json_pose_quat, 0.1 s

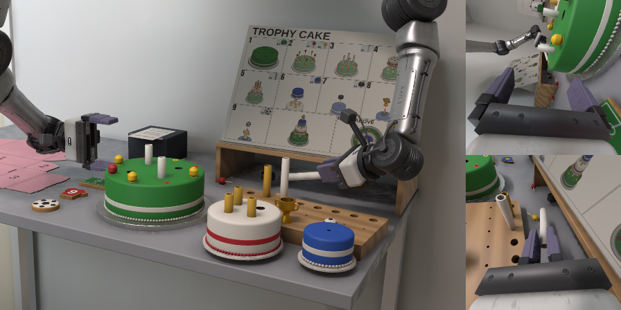R -82 -329 95, 83 40 -38, 52 -80 30, 14. L 148 96 110, -64 -77 0, 0 0 -100, 94. Base. Camera -1219 235 465, 92 -29 -26, -29 -96 4
{"right": {"position": [-0.082, -0.329, 0.095], "rotation": [0.034, -0.770, -0.314, -0.555], "gripper": 0.014}, "left": {"position": [0.148, 0.096, 0.110], "rotation": [0.242, -0.241, -0.665, 0.665], "gripper": 0.094}, "base": [0.000, 0.000, 0.000]}

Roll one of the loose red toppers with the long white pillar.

{"right": {"position": [-0.082, -0.329, 0.099], "rotation": [0.014, -0.761, -0.325, -0.561], "gripper": 0.010}}
